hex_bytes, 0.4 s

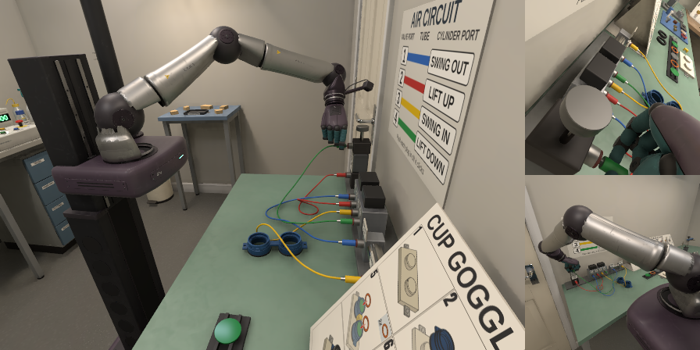R 223 314 812, 6 100 -1, -22 0 -98, 1, tips 17 34 106, 19 55 108, 7 45 63, -10 43 56, -22 42 51. Base. Camera 454, -3 43 90, 100 7 0

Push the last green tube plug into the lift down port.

83E7F0802800800800FFF800800800800800800800800800800800800800800800800800800
